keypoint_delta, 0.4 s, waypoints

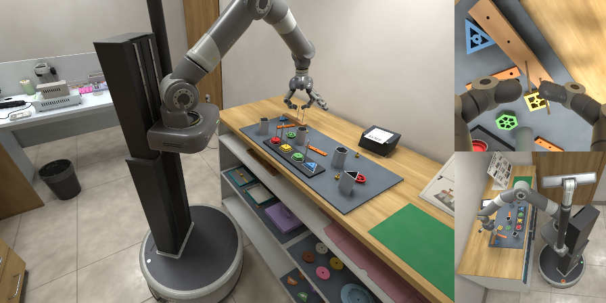R 365 504 1095, 9 100 -2, 98 -9 -19, 17, tips 0 -21 158, 30 125 157, 0 19 160, -30 124 157. Base. Camera 605, -1 58 82, 100 2 0

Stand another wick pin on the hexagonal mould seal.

R500502500509499498490501501t500505500i500500500m500496500r500500501 B500500500
